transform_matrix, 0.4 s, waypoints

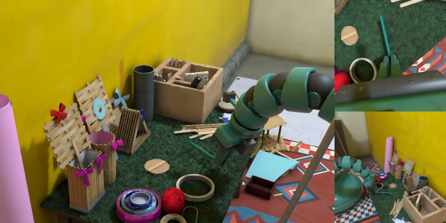R 592 -117 36, 37 14 -92, 25 -97 -5, 7. Camera -193 364 659, 81 -34 -48, -38 -93 3
matrix: 0.894 0.246 0.374 0.592 0.206 -0.968 0.144 -0.117 0.397 -0.051 -0.916 0.036; gripper: 0.007

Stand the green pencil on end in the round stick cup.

matrix: 0.958 -0.088 0.271 0.589 -0.157 -0.958 0.242 -0.073 0.239 -0.274 -0.932 0.096; gripper: 0.000
